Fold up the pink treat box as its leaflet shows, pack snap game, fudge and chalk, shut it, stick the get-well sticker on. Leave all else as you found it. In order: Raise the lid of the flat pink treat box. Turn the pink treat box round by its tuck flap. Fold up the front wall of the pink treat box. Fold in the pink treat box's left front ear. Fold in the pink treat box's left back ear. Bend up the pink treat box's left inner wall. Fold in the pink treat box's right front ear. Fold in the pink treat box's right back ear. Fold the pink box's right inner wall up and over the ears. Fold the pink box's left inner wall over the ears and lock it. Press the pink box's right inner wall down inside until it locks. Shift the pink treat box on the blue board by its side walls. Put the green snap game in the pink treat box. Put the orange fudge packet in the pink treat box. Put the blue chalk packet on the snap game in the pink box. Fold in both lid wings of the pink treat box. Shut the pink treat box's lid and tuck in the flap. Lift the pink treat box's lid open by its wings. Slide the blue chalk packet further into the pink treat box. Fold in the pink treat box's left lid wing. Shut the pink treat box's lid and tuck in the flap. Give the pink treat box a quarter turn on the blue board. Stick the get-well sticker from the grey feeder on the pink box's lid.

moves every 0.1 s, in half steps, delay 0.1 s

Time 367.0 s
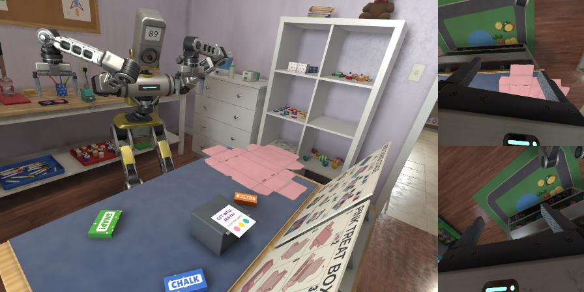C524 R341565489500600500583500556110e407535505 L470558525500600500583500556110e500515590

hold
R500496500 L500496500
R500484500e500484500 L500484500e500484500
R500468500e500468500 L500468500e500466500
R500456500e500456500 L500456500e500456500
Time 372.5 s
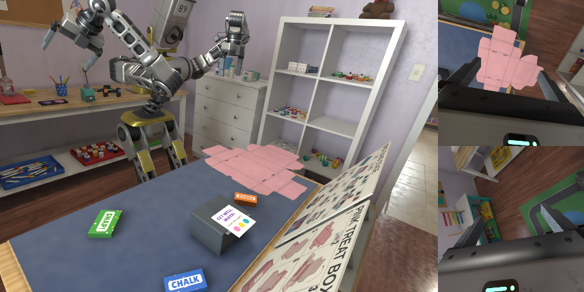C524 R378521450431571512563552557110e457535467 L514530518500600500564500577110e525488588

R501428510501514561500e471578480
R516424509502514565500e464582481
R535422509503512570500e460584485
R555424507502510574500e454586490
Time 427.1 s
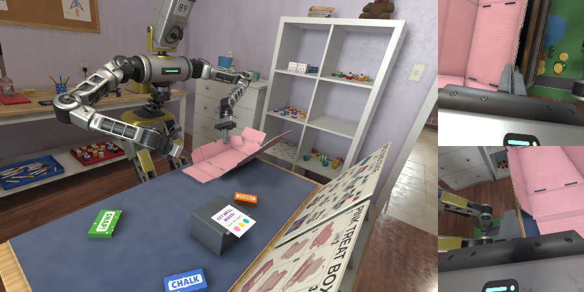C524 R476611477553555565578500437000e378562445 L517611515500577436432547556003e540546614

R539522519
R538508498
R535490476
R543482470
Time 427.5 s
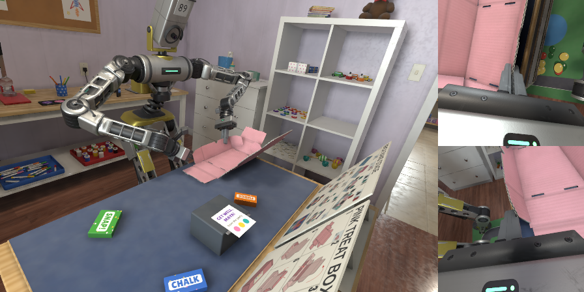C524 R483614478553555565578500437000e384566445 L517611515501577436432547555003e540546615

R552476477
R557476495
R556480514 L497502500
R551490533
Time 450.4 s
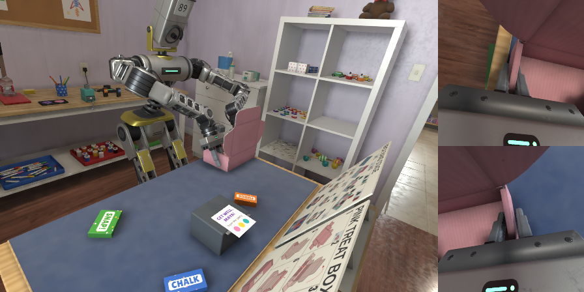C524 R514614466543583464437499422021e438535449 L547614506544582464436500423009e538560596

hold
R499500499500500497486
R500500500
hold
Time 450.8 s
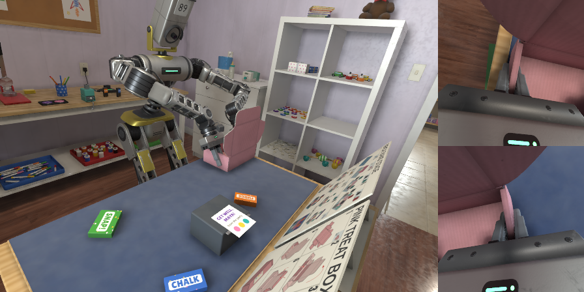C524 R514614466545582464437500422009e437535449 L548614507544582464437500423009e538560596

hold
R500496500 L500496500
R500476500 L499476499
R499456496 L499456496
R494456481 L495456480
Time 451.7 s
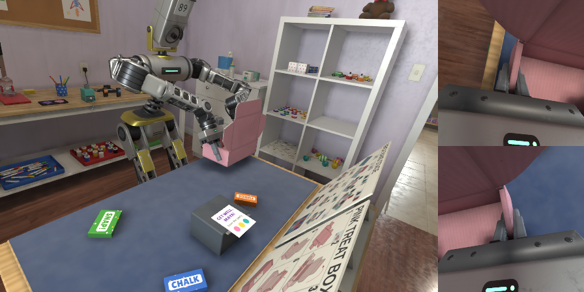C524 R512605459544582463436499423009e432529446 L546605500544582463436500423009e539558590

hold
hold
hold
hold
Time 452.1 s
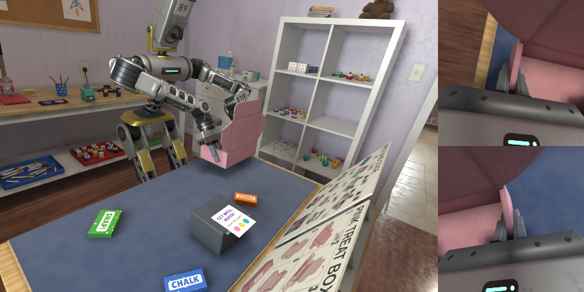C524 R511604455544582463436500423009e429529444 L545605495544582463436500423009e538558585

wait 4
R497500500 L499500499 B500500499
B500500492
B500500482
R500500500 B500500471
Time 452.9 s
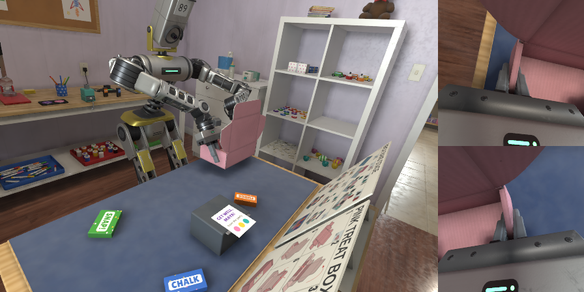C524 R510604454544582462435500424009e428529444 L544605494544582463435500424009e539558584

L499500499500500500500 B500500462
R499500499 B500500453
B500500445
L499500499 B500500438
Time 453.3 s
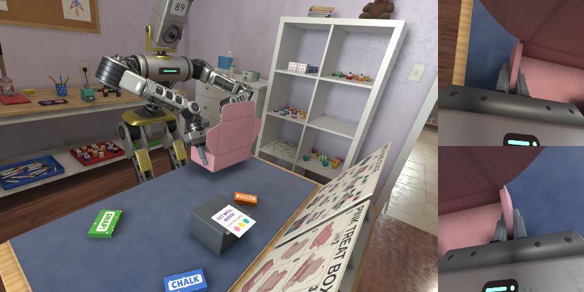C524 R497604445539582458427500431009e415529444 L536605481539582458427500431009e540558572

B500500433
R499500501 B500500428
B500500423
L499500499 B500500420
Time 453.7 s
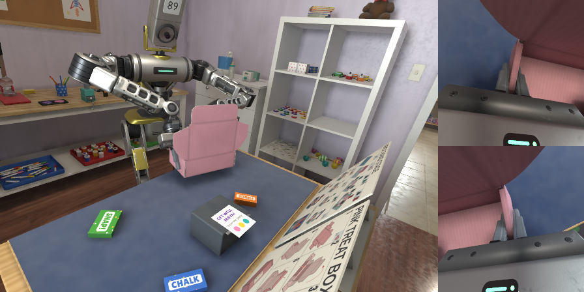C524 R473604433530582451415500447009e392529448 L517605461530582451415500447009e540558548

B500500419
B500500419
L500498500500500500500 B500500420
B500500422
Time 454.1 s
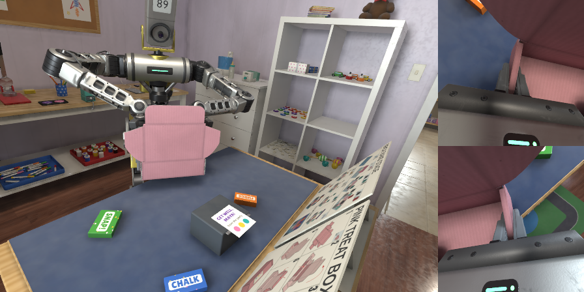C524 R440605425517582445405500469009e365529459 L490605441518582445405500469009e533558520

B500500425
B500500430
L500500500 B500500435
B500500442
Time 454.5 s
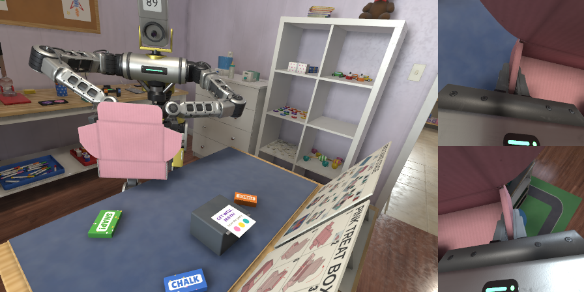C524 R408605425505582443400500491009e343529475 L461605429505582443400500492009e520558497

B500500449
B500500458
R503500500 L501500501 B500500467
L503500500 B500500476
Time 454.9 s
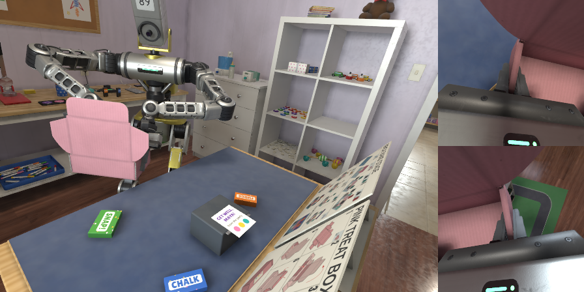C524 R387605429496582443400500507009e331529489 L439605425496582443400500507009e509558483

B500500486
R501498499 L503500500 B502500495
B511500500
R501500499 B526500501
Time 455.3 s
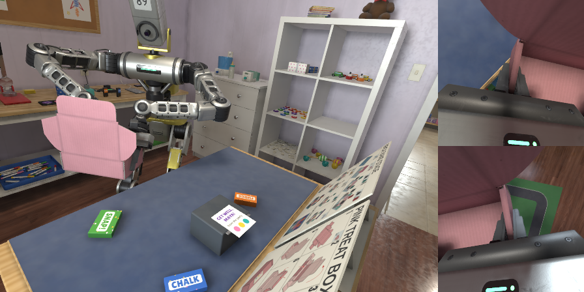C524 R381604431493582443401500512009e327529493 L433604424493582443401500512009e505558478

B541500500
B551500500
B555500500
B552500500
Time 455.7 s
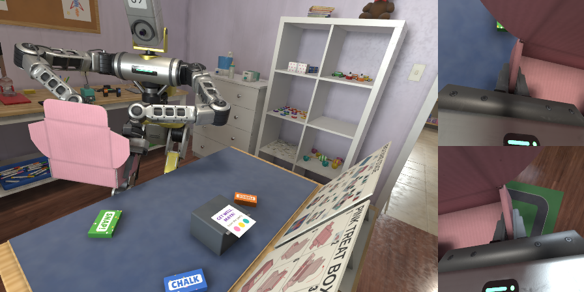C524 R380604415493582443401500512009e326529477 L432605409493582443401500512009e504558463

B543500500
L499498501 B529500500
B513500500
B502500503
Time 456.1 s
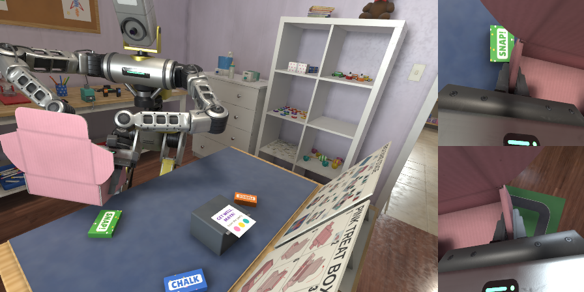C524 R377605395493582443401500512009e324529458 L430605389493582443401500512009e502558443

B498500510
B498500519
B500500528
R503500500 L503500500 B501500535
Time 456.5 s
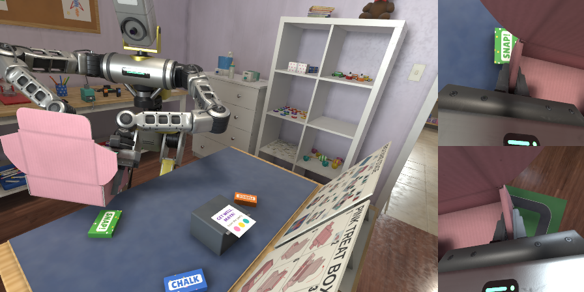C524 R383605394495582443400500508009e328529454 L435605390496582443400500508009e506558449

B501500543
R501500499 B500500550
B500500556
B500500562
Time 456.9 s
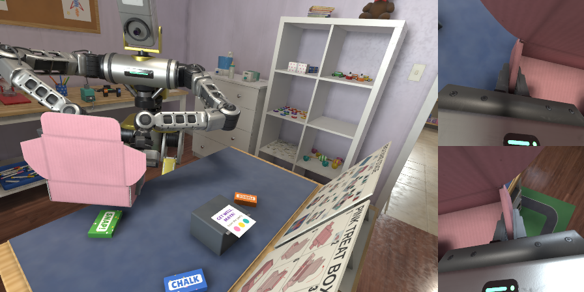C524 R398605391502582442400500496009e336529444 L451605393502582443400500496009e514558458

B500500567
R503500500 L501500501 B500500572
B500500576
B500500579
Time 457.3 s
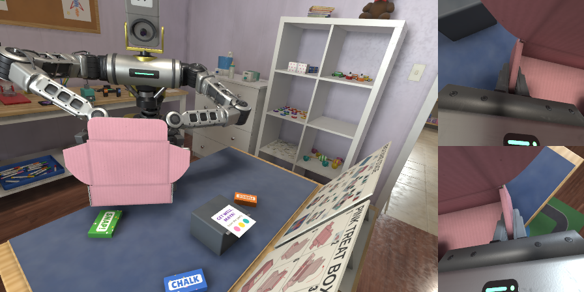C524 R426605389513582444403500476009e354529429 L477605402513582444403500477009e526558478

B500500581
B500500583
B500500584
B500500584
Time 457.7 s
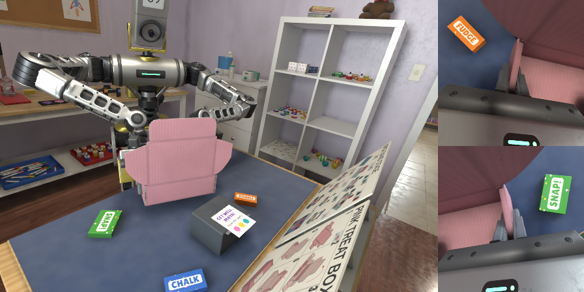C524 R459605395526582449411499454009e380529416 L506605419526582449411500454009e535558505

B500500583
B500500581
B500500578
B500500574
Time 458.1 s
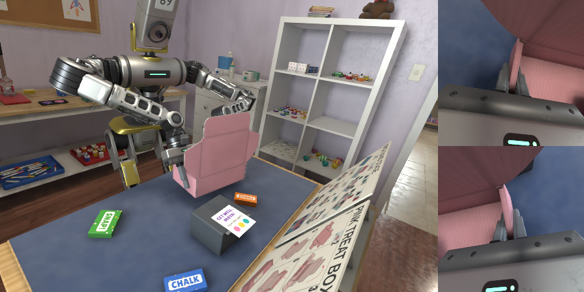C524 R491605409538582457426499433009e409529410 L530605444538582457426500433009e537558534

B500500570
B500500566
B500500561
B500500554
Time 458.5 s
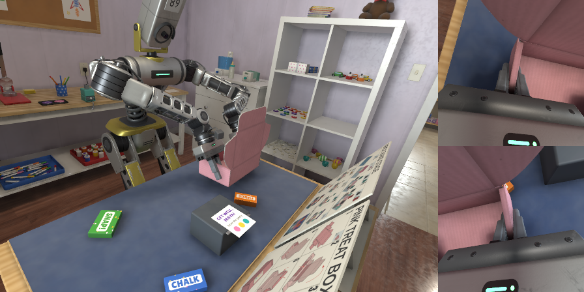C524 R515605427546582466441499419009e434529411 L545605470546582466441500419009e533558559

B500500547
R499498499 L499500499 B500500540
B500500533
R499500499 L499500499 B500500525
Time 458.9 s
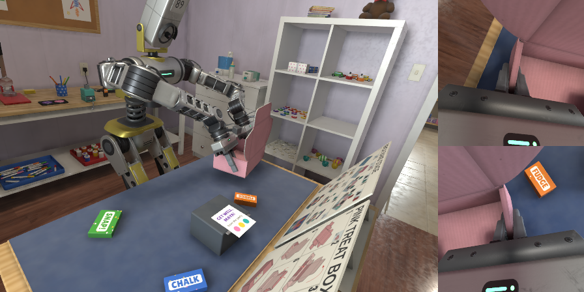C524 R528604442551582473454499411009e451529414 L553605489551582473454500411009e527558575

B500500517
R499500499 L500500497 B500500509
R499500499
hold
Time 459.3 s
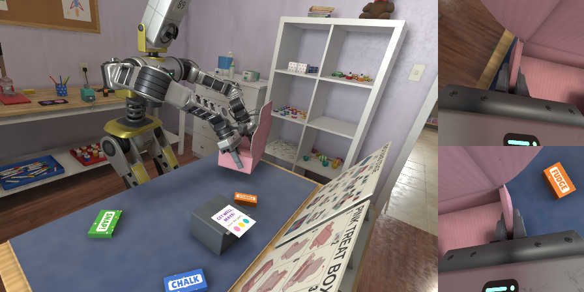C524 R533604448552582476459500409009e457529416 L554605496552582476459500409009e524558581

L500498500
hold
hold
R501504501 L500504500
R502520509500498500500 L500522508
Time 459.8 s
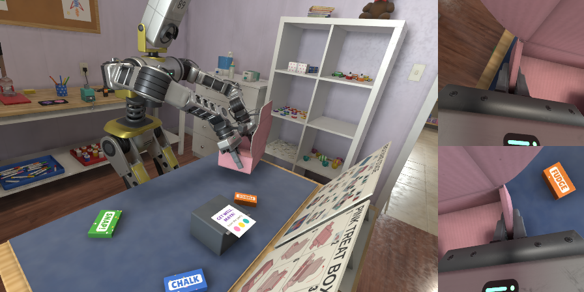C524 R533604448552582476459500409009e457529415 L554605496552582476459500409009e524558581

R505540514 L501540516500498500500
R504544510 L499544511
R501538501500500500521 L500538503500500500521
R500522500 L500522500
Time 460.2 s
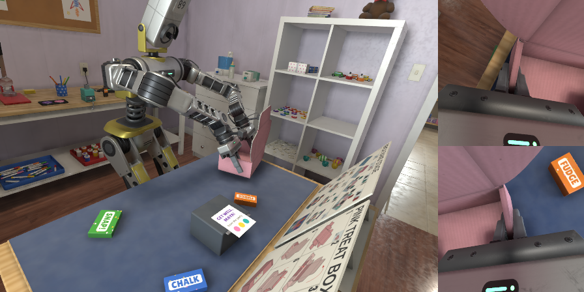C524 R533611450552582477460500408009e459533417 L555611498552582477460500408009e523561583

L500508500
hold
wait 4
R500498497
hold
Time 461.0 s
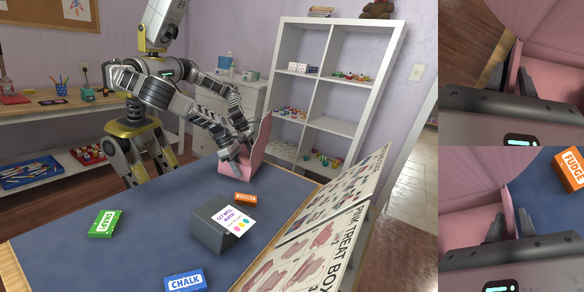C524 R533614450552582477460500409030e459535417 L554614498552582477460500409030e522562582

hold
hold
R475462511e489470491 L475460511e499500501
R452422521e476446482 L453422523500502500500e507468526
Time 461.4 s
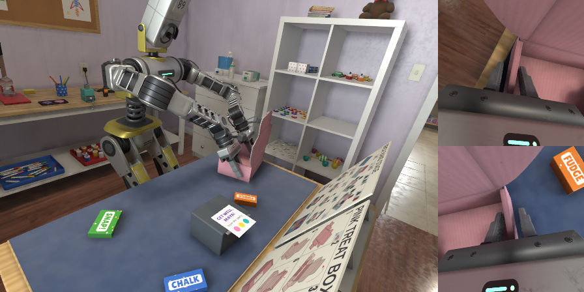C524 R533613450552582477460500409030e459535417 L554614498552582477460500409030e522562582

R445398517501506501500e469438480 L462414529504514502500
R455404500505512503500e464444481 L487428530512530505503
R461430468507520505500 L514442531521546508500
R460460437508524506500 L529450530524556508504
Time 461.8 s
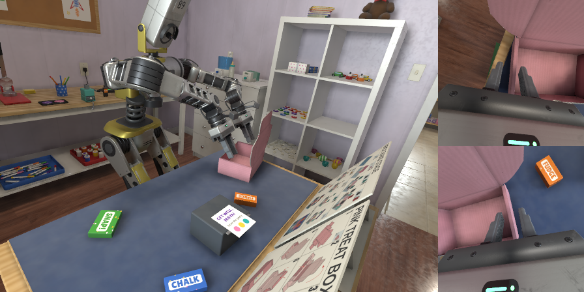C524 R522593451550583476455502411030e453523413 L548597504547585474446504416033e524554589

R460488413508526506500 L539454529525560510500
R457506401508526506500e431506462 L541454531526562511504
R455514395507526507500e430508466 L539456529526564511500
R453514397508526506500e428512470 L538456530525564510504
